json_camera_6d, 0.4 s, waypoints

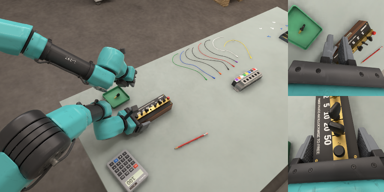R -17 96 931, 71 -16 69, 60 66 -46, 84. L -60 -61 904, 31 33 89, 93 7 -35, 15. Camera 821, 6 -61 -79
{"right": {"position": [-0.017, 0.096, 0.931], "rotation": [0.382, -0.738, -0.556, 0.596, 0.657, -0.462], "gripper": 0.084}, "left": {"position": [-0.060, -0.061, 0.904], "rotation": [0.175, -0.940, 0.292, 0.934, 0.065, -0.350], "gripper": 0.015}}

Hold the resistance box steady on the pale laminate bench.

{"right": {"position": [-0.019, 0.097, 0.930], "rotation": [0.420, -0.747, -0.515, 0.596, 0.655, -0.464], "gripper": 0.044}, "left": {"position": [0.008, -0.047, 0.876], "rotation": [-0.396, -0.663, 0.635, 0.835, -0.548, -0.051], "gripper": 0.015}}
